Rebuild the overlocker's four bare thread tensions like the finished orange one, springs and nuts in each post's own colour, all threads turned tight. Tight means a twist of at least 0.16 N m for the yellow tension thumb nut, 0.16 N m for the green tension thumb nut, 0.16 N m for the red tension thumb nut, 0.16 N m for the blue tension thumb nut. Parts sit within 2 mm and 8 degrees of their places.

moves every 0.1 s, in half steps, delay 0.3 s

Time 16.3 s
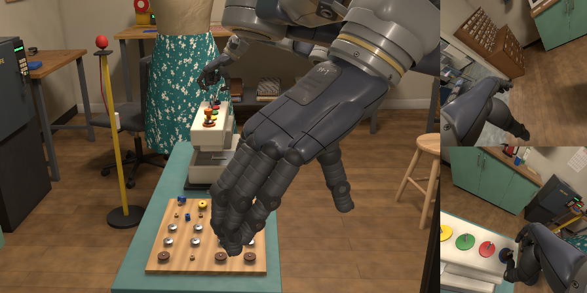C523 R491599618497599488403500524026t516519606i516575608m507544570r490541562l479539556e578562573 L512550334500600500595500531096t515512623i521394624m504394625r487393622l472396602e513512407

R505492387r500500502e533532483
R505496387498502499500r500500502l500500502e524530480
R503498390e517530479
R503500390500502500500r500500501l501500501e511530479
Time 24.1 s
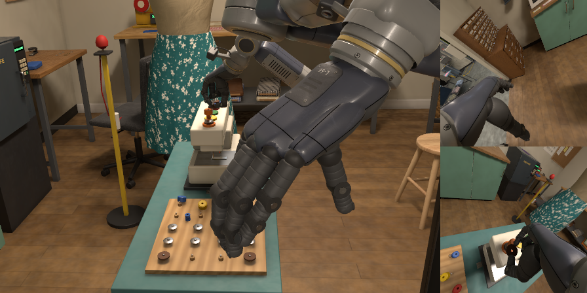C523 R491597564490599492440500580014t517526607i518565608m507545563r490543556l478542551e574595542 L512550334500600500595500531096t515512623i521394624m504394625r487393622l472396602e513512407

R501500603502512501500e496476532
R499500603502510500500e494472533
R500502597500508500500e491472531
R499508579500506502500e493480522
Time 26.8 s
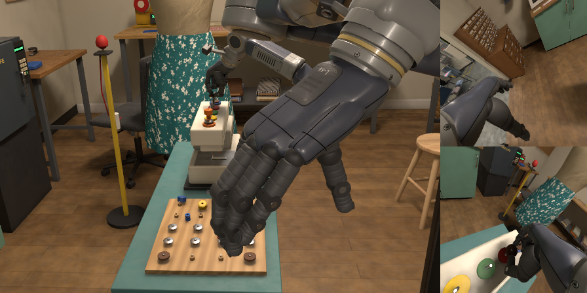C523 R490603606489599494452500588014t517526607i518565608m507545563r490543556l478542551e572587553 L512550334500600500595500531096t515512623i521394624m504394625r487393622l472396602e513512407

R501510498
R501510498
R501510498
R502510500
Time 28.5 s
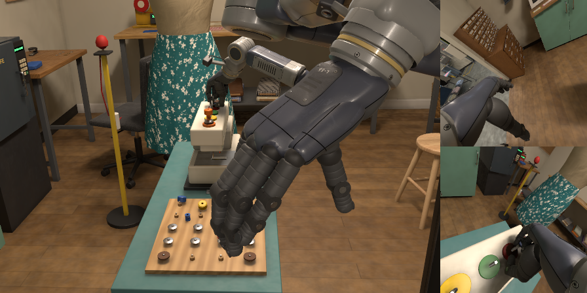C523 R490611606489599494452500588014t517527607i517565609m507545563r490543556l478542551e574589550 L512550334500600500595500531096t515512623i521394624m504394625r487393622l472396602e513512407

R502474500t500496500i500504500
R501460498t499492501i499509499m500499504r500499502l501498502
R503442495t499495500i499507499m500498507r500498506l501498503e492478525
R501430487m500498507r500499505l501498506
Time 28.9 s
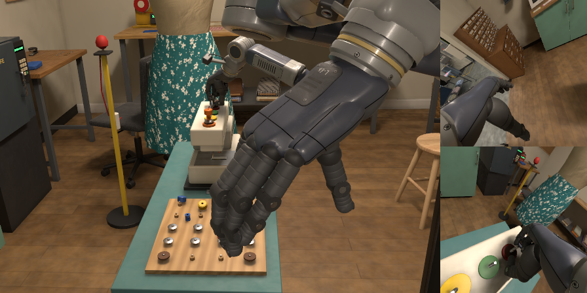C523 R490609606488599494452500588018t517524607i517568609m507545563r490543556l478542551e573589551 L512550334500600500595500531096t515512623i521394624m504394625r487393622l472396602e513512407

R492444452500498500500t500500499m500500506
R482468414500494500500m500501504r500500502l500500503
R479486394500490500500r500500502l500500502
R479494392500488498500r500500502l500500502e489514480
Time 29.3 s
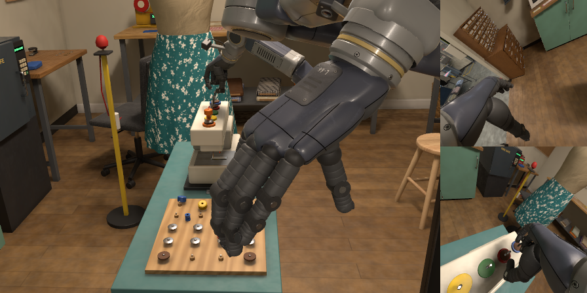C523 R489596599488599494451499587025t516519607i516575608m507543572r490541562l479539557e571585555 L512550334500600500595500531096t515512623i521394624m504394625r487393622l472396602e513512407

R479500394500488498500m500500501r500500502e489512482
R480506396500486500500e488514478
R480514396498484500500r500499501e489516474
R480522398498484500500r500499501e491516471
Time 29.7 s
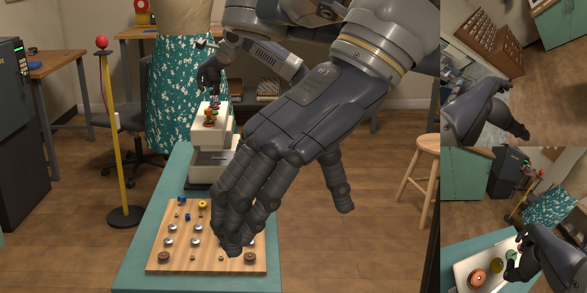C523 R484595578489599494444499583025t517519606i516575608m507544574r490541564l478539559e569589550 L512551333500600500595500531096t515512623i521394624m504394625r487393622l472396602e513512407

R480528398500484500500e492518469
R480532398500484500500e492516469
R481536402498482500500e493516471
R482540404498482500500e495514472
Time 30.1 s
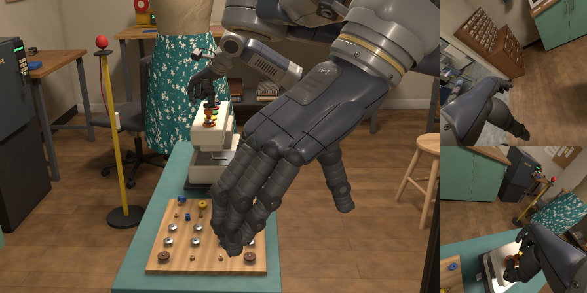C523 R479599556490599492435499576025t517519606i516575608m507544574r490540566l478539559e567593543 L512550334500600500595500531096t515512623i521394624m504394625r487393622l472396602e513512407

R482544404500482500500
R480544406500482500500
R481546408500482500500
R483548407500482500500
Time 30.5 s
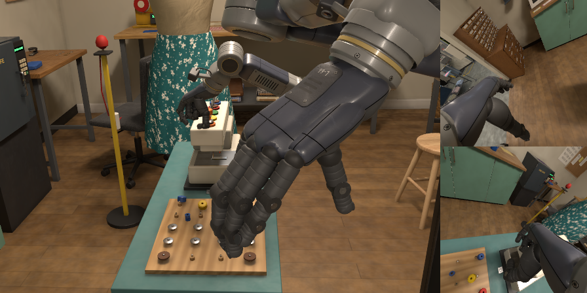C523 R475608534491599491425500567025t517519606i516575608m507544574r490540566l479539559e566596537 L512550333500600500595500531096t515512623i521394624m504394625r487393622l472396602e513512407

R483550407500482500500e488504485
R481552408498482500500e483500488
R481552410498482500500e480498485
R483552409500484502500e475498484
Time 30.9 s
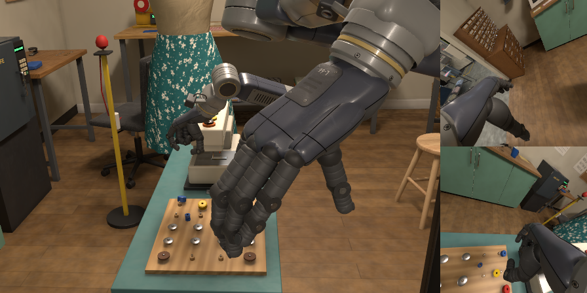C523 R470619514493599490417500556025t517519606i516575608m507544574r490540566l479539559e564598532 L512551333500600500595500531096t515512623i521394624m504394625r487393622l472396602e513512407

R483552409500486502500e469496483
R483552409498486500500e463492483
R482552412498486500500
R482554412500486500500
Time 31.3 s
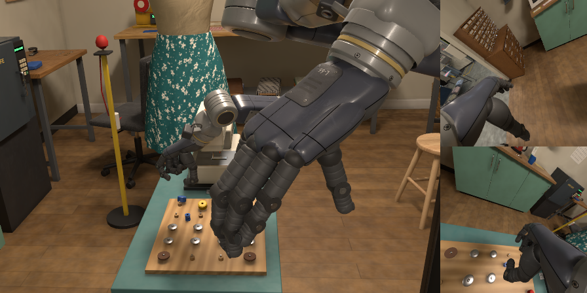C523 R466631493494599489411500545025t517519606i516575608m507544574r490540566l479539559e558597528 L512551333500600500595500531096t515512623i521394624m504394625r487393622l472396602e513512407

R482556414500488502500
R485558417499490502500
R488556437498494500500
R493550463498496500500
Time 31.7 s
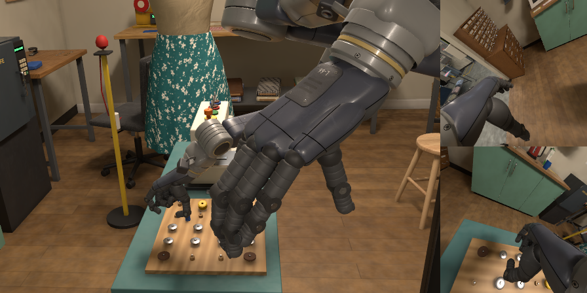C523 R461643474496599489407500536025t517519606i516575608m507544574r490540566l479539559e549595522 L512551333500600500595500531096t515512623i521394624m504394625r487393622l472396602e513512407

R498540484
R501528498e493496496
R502514501
hold
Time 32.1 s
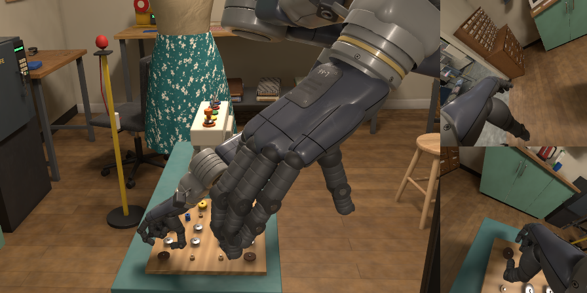C523 R459655464496599488405500532025t517519606i516575608m507544574r490540566l479539559e544593516 L512551333500600500595500531096t515512623i521394624m504394625r487393622l472396602e513512407

hold
hold
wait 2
R501498504
hold
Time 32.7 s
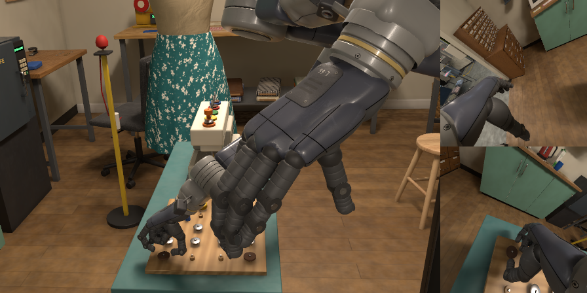C523 R459657464496599488405500532025t517519606i516575608m507544574r490540566l479539559e544593516 L512551333500600500595500531096t515512623i521394624m504394625r487393622l472396602e513512407

hold
hold
R502508501t500504500i500495500
R502516501
R502512501i500495500
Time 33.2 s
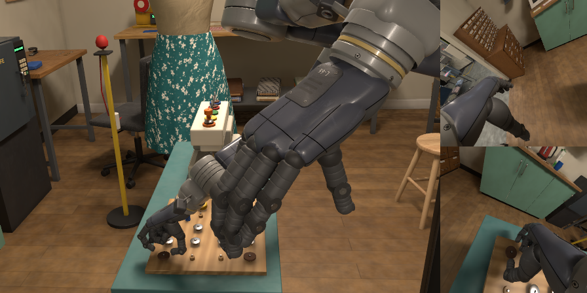C523 R459657464496599488405500532025t517519606i516575608m507544574r490540566l479539559e544593516 L512551333500600500595500531096t515512623i521394624m504394625r487393622l472396602e513512407

R502504501t500502500i500495500
Ri500495500
Rt501503500i501495500
Rt501503500i501495500
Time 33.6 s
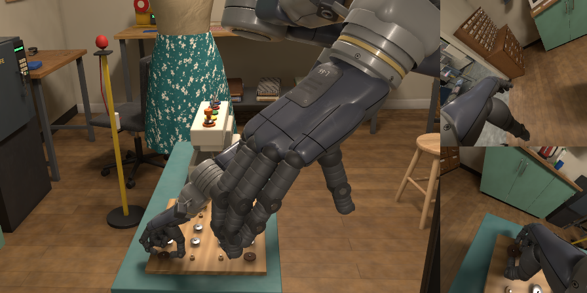C523 R459659464496599488405500532018t516523607i517569608m507544574r490540566l479539559e544593516 L512551333500600500595500531096t515512623i521394624m504394625r487393622l472396602e513512407

Rt500501500i500497500
Rt500502499i500497498m500500499
Rt500503499i501496498m500500497r500500498l500500498
R502496501t500505498i501495498r500500497
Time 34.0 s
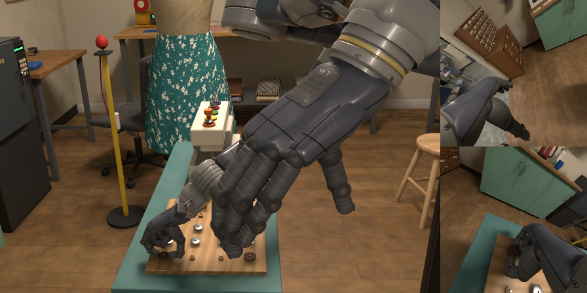C523 R459659464496599488405500532014t517525607i518565608m507544574r490540566l479539559e544593516 L512551333500600500595500531096t515512623i521394624m504394625r487393622l472396602e513512407

R502488501i501494498m500500497r500500497l501500497
R500478502t500505498i501493497m500500497r500500497
R501466504i501492497m500500497l501501498
R503450514500498500500t500506497i502491496m500500497r500501498l500501498
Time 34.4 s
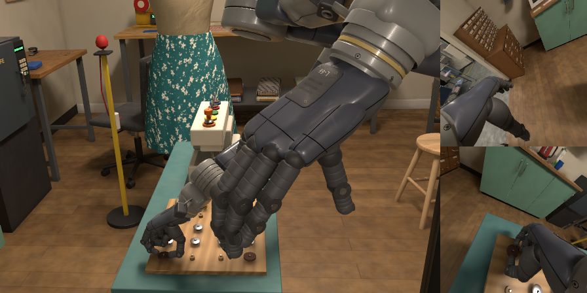C523 R459658464496599487405500532013t518526607i518565608m507544571r490540563l479539557e544593516 L512551333500600500595500531096t515512623i521394624m504394625r487393622l472396602e513512407

R509438527500496500500
R512432548500494500500t499507497m500500497r500501498l500501498e524504539
R517430566500490500500t499508496i501490495r500501498e533506547
R518430578500488500500e537506546
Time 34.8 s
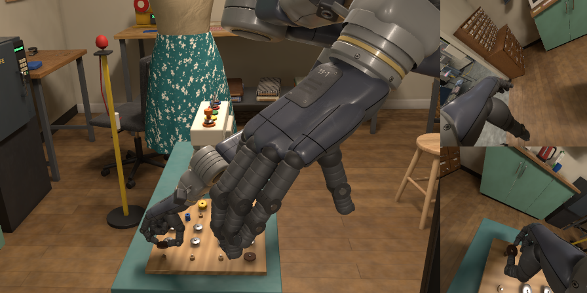C523 R460648467496599488405500531013t518526607i518565608m507544567r490541560l479540555e546594519 L512551333500600500595500531096t515512623i521394624m504394625r487393622l472396602e513512407

R520432579500488500500t500509496i502489495m500501498r500501498l500501498e537504542
R520432579500486500500
R518434580502484500500
R518436580501482498500t499509496m500500499r499501498l500500499
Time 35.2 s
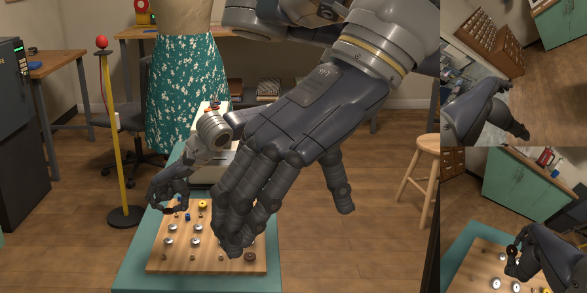C523 R463633483497599487403500523013t518527607i517565608m507544565r490542558l479541553e555595529 L512551333500600500595500531096t515512623i521394624m504394625r487393622l472396602e513512407

R519436582500482498500
R519438584500482500500e518482545
R520442586500482500500e517478549
R520446588500482500500
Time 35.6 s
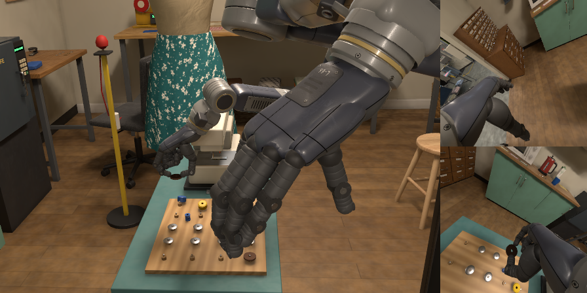C523 R467619500499599487401500511013t518526607i518565608m507545563r490543556l478542551e561595537 L512551333500600500595500531096t515512623i521394624m504394625r487393622l472396602e513512407

R521448590500482500500
R521452592500482498500
R522458594500480498500
R524464595500480500500e515470544
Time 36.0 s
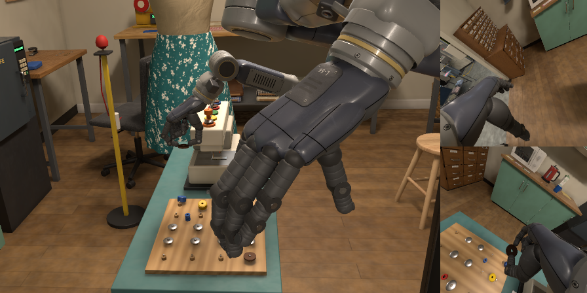C523 R472605522500599487400499495013t518526608i518565608m507545563r490543556l478542551e566590547 L512551334500600500595500531096t515512623i521394624m504394625r487393622l472396602e513512407

R525470597500482500500e517468541
R523476597500484500500e513468536
R523482599500484500500
R524488601500484500500
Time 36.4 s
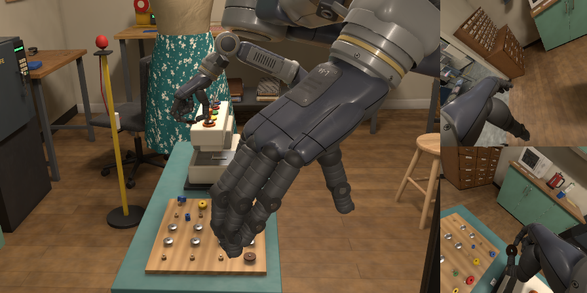C523 R477598543502599487402500481013t518526608i518565608m507545563r490543556l478542551e569584556 L512550334500600500595500531096t515512623i521394624m504394625r487393622l472396602e513512407

R524494601500484500500
R523498599500486500500
R525500599502486500500
R525500599502488500500e495458530
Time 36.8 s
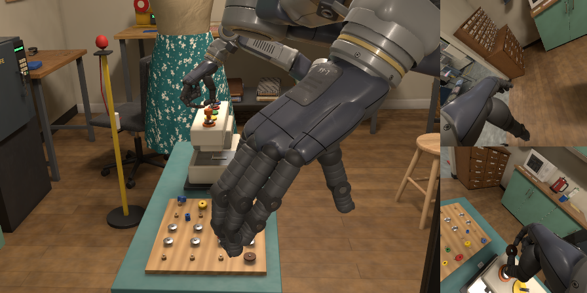C523 R481596563504599487404500471013t518526608i518565608m507545563r490543556l478542551e571578562 L512550334500600500595500531096t515512623i521394624m504394625r487393622l472396602e513512407

R525502597500490500500
R520508578500492500500
R513512552
R508516525
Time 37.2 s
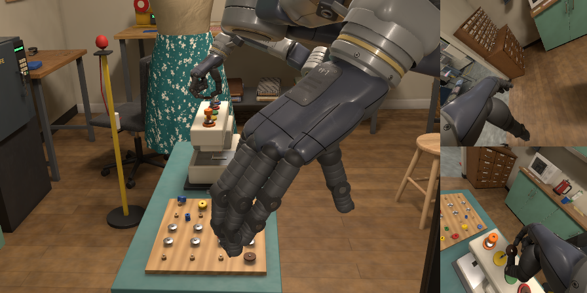C523 R487597585505599487407500462013t518526608i518565608m507545563r490543556l478542551e570569568 L512550334500600500595500531096t515512623i521394624m504394625r487393622l472396602e513512407

R504516507
hold
R501502498
hold
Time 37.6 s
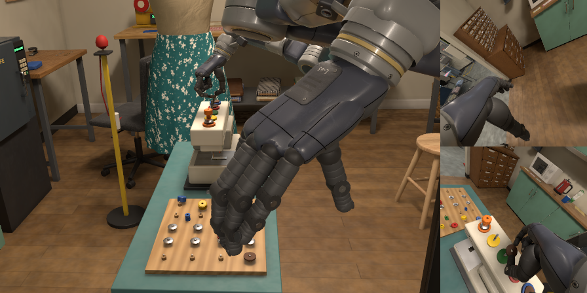C523 R488600592505599487408500461013t518526608i518565608m507545563r490543556l478542551e569567569 L512550334500600500595500531096t515512623i521394624m504394625r487393622l472396602e513512407

hold
hold
hold
R503496495
hold
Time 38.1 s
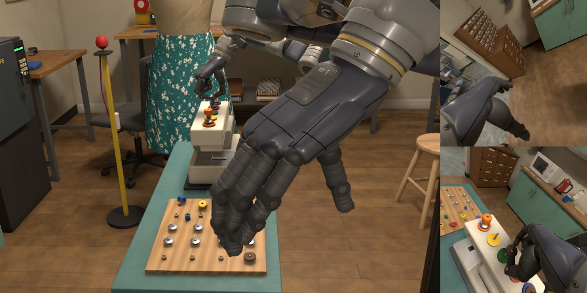C523 R488601592505599488408500461013t518526608i518565608m507545563r490543556l478542551e569568569 L512550334500600500595500531096t515512623i521394624m504394625r487393622l472396602e513512407

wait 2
R501500498
hold
R502502500
R502506500
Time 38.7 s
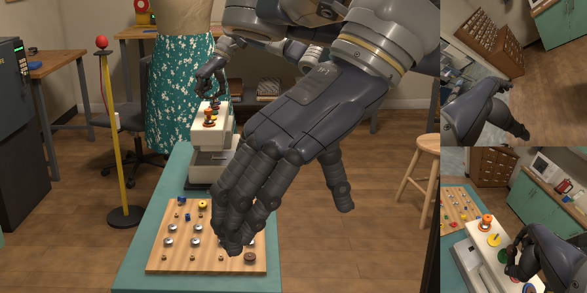C523 R488601592505599488408500461013t518526608i518565608m507545563r490543556l478542551e569568569 L512550334500600500595500531096t515512623i521394624m504394625r487393622l472396602e513512407

R501508498
R501510498
R502510500
R502508500
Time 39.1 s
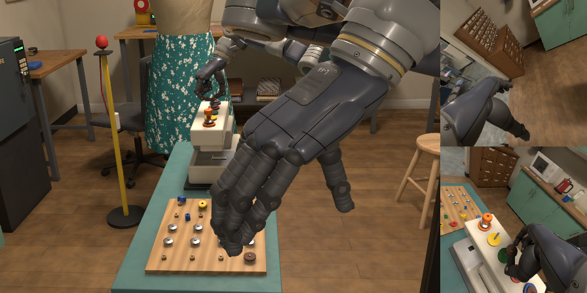C523 R488602592505599488408500461013t518526608i518565608m507545563r490543556l478542551e569568568 L512550334500600500595500531096t515512623i521394624m504394625r487393622l472396602e513512407

R503508497
R503510497
R501510498
R501510498
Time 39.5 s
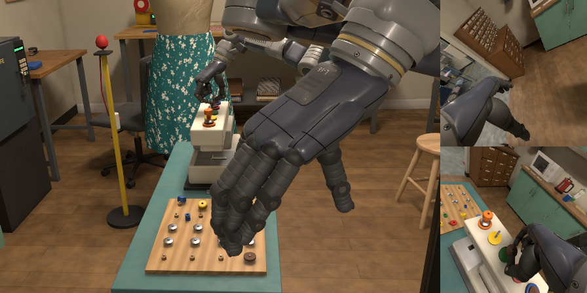C523 R488605592505599488408500461013t518526608i518565608m507545563r490543556l478542551e569569568 L512550334500600500595500531096t515512623i521394624m504394625r487393622l472396602e513512407

R501508498
R501508498
R501508498
R503510497
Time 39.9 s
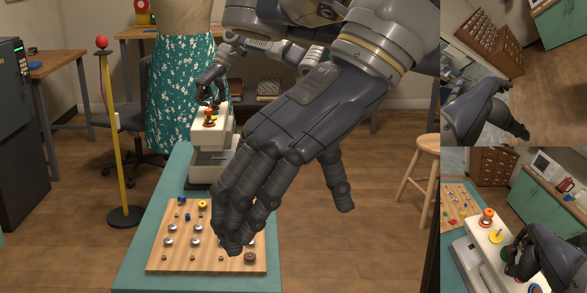C523 R488608592505599488408500461013t518526608i518565608m507545563r490543556l478542551e569570567 L512550334500600500595500531096t515512623i521394624m504394625r487393622l472396602e513512407

R504510499
R502508500
R501508498
R501506498
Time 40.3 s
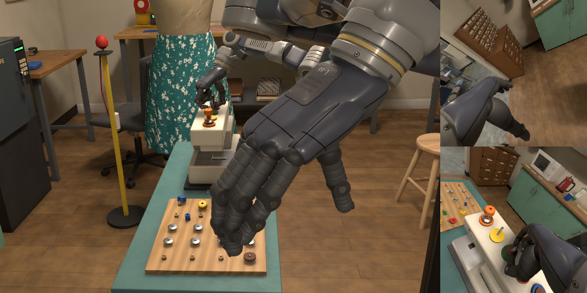C523 R488610592505599488408500461013t518526608i518565608m507545563r490543556l478542551e569571566 L512550334500600500595500531096t515512623i521394624m504394625r487393622l472396602e513512407

hold
hold
R503498497
hold
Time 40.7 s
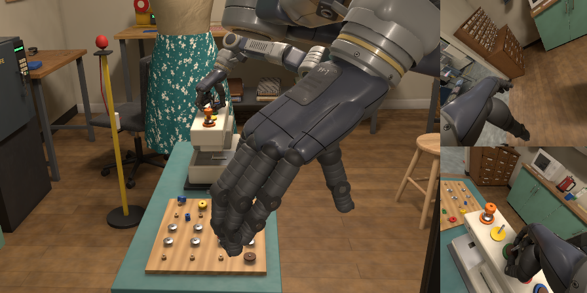C523 R488612592505599488408500461013t518526608i518565608m507545563r490543556l478542551e568571566 L512550334500600500595500531096t515512623i521394624m504394625r487393622l472396602e513512407

hold
Rt500505498i501494498
R501496498t501500500i500499500
R501492498t500498500i500501500
R502486500t500497500i500503500
R502472500t499495500i499506500m500500501r500500501e502486510
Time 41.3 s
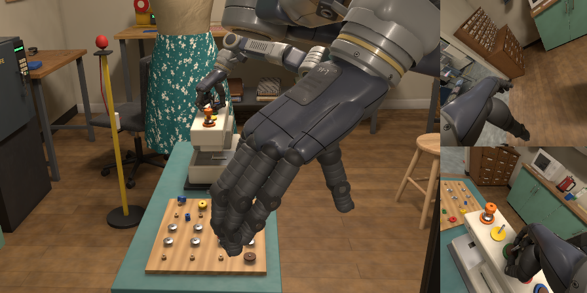C523 R488612592505599488408500461013t518526608i518565609m507545563r490543556l478542551e569571566 L512550334500600500595500531096t515512623i521394624m504394625r487393622l472396602e513512407

R503460497t499493500i499509499m500499505r500499502l500499501
R505446488t499495499i499507499m500500506r500498506l501498505
R508442473t499498499i499504499m500500506r500499504l500499504
R511458439m500500506l501499506
